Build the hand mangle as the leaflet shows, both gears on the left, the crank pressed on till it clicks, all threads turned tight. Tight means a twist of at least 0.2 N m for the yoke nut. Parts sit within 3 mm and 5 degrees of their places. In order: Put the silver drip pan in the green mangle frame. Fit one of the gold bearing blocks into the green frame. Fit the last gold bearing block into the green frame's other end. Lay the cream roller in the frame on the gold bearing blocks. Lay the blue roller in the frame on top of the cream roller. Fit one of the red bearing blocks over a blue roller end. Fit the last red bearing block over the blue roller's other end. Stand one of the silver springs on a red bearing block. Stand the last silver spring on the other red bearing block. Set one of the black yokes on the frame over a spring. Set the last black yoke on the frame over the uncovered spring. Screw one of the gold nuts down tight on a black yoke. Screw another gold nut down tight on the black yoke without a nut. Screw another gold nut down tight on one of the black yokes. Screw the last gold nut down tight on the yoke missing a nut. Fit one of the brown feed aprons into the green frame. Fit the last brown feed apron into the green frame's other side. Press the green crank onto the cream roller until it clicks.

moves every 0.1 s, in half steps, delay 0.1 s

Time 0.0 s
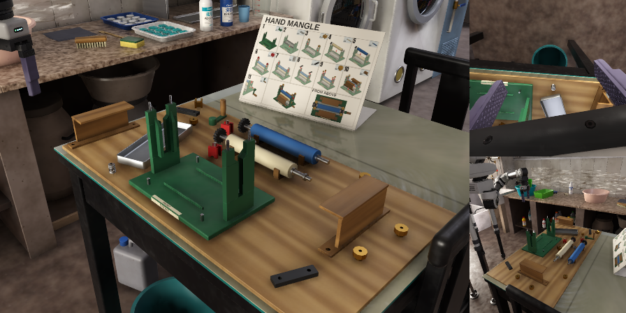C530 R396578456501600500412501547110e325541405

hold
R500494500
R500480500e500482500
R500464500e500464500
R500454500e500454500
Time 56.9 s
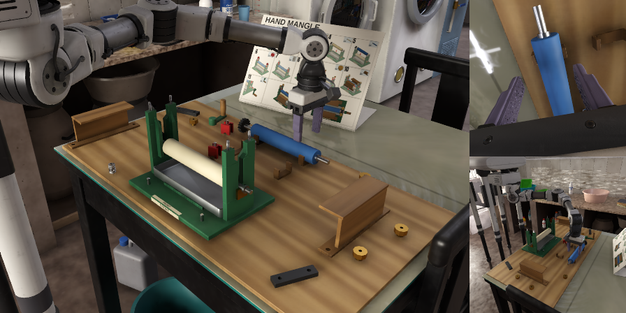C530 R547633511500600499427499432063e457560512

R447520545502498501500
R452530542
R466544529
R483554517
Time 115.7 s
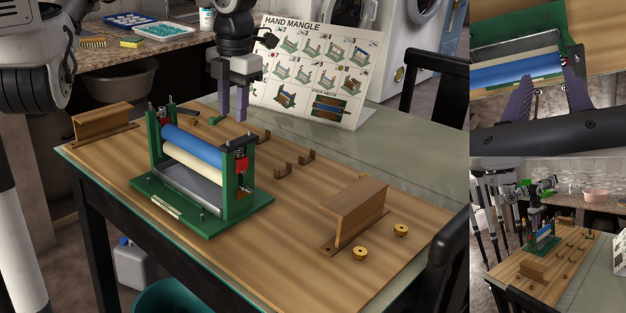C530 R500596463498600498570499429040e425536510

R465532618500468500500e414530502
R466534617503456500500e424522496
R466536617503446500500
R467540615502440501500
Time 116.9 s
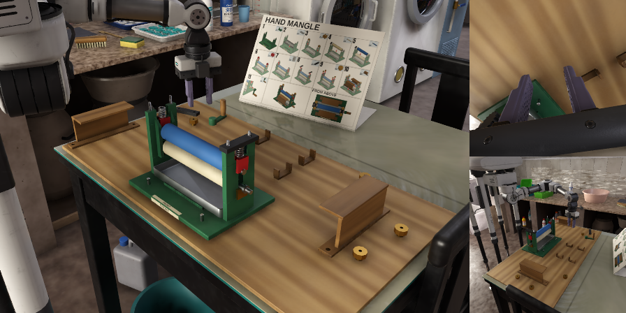C530 R478621537500600498590500543040e393551508

R467544615503438500500
R469544613503442500500
R469542616503448500500
R469540616503456500500
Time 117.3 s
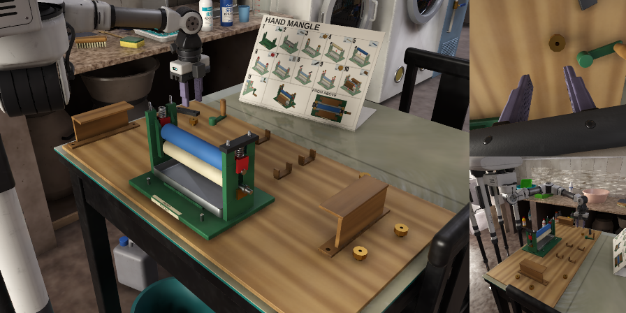C530 R470631561501600499562500578040e396557510

R472534609503470500500
R476528597503486500500
R482522571503496500500
R490514547
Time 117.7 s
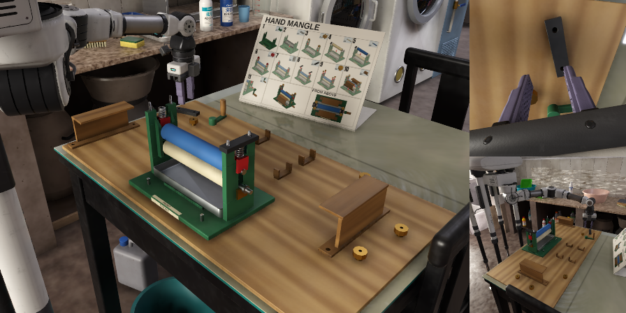C530 R464638582501600499546500589040e406564512

R498506523
hold
R503498500502500501500
hold
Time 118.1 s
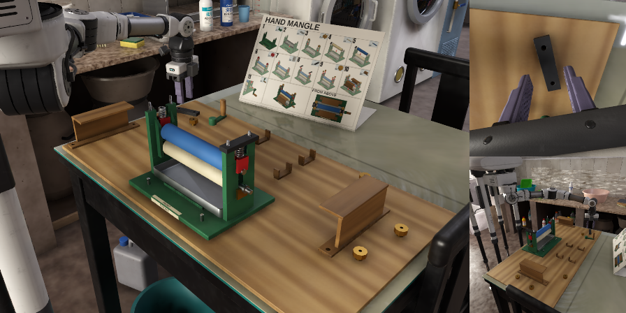C530 R463639586501600500546500589040e412566513

hold
R502510501
R502524501
R503538500
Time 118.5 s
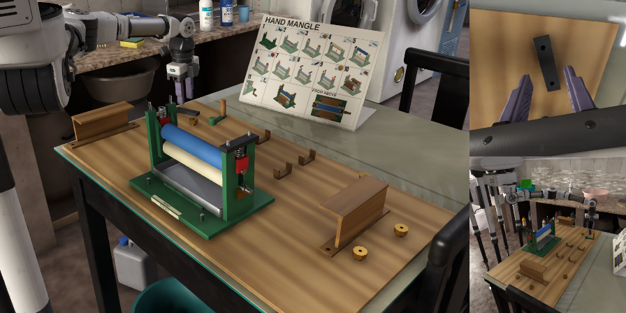C530 R463641587501600500546500589040e412566513

R503544500
R502536501
R502524501
hold
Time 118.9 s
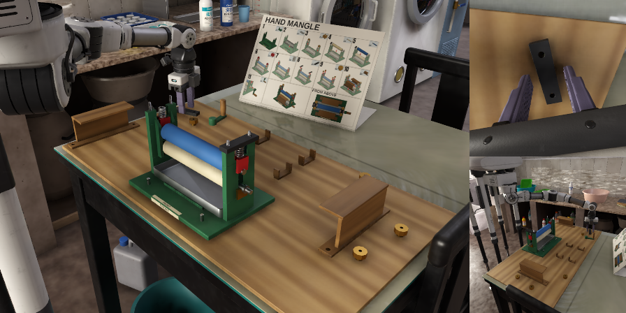C530 R463648587501600500546500589040e414570513

hold
hold
R500500500500498500460
hold
hold
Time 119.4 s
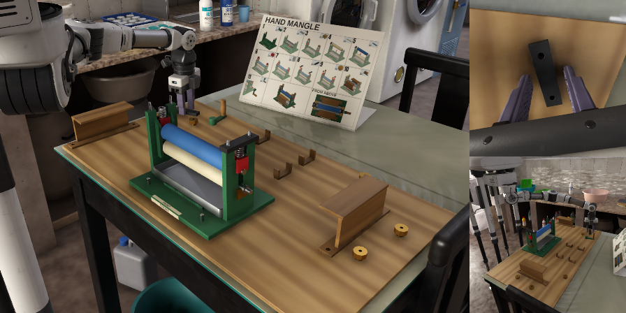C530 R463649587500600500546500589040e414571513

hold
hold
hold
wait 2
R498480499500504500500
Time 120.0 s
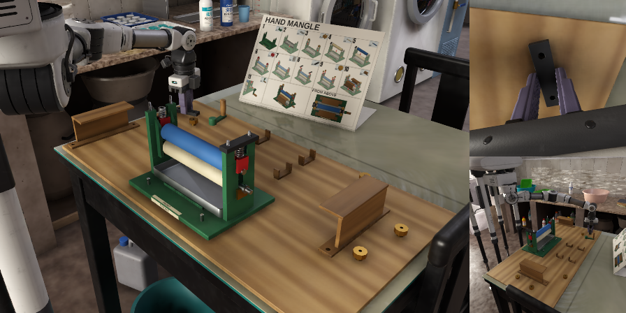C530 R463649587500600500545500589021e414571513

R499460494500510500500
R497436470500524500500
R497422440498542499500
R493420418497558500500
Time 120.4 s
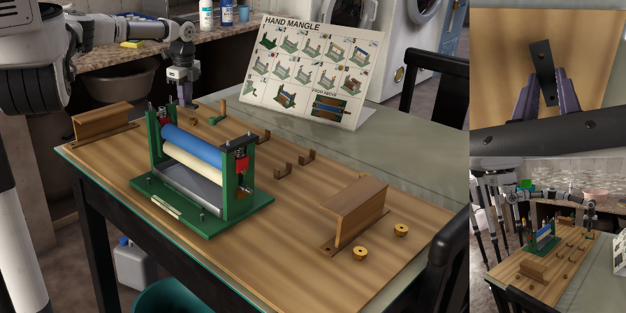C530 R463640583501600500556499583021e410567513

R494428404497568500500
R495438395497574500500
R495438392497578500500e432466475
R495438392497582500500
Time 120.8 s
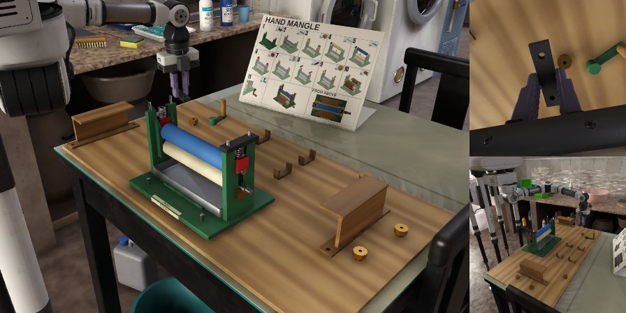C530 R462625563501600500589499545021e392556509

R495438395497584500500
R495438395497584500500
R495436395499584502500
R495436395497580500500
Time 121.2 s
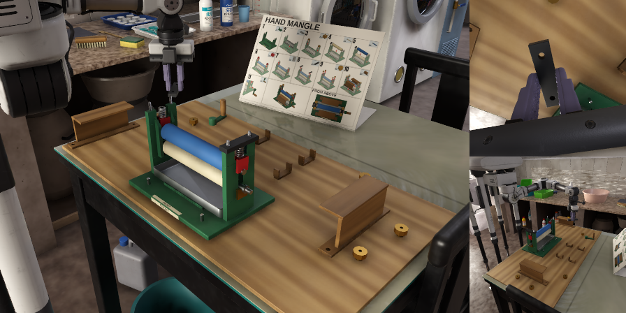C530 R461611541500600500599499487021e381548503

R495438395497574500500
R495442392497568500500
R495448389497560500500
R494456386497540500500
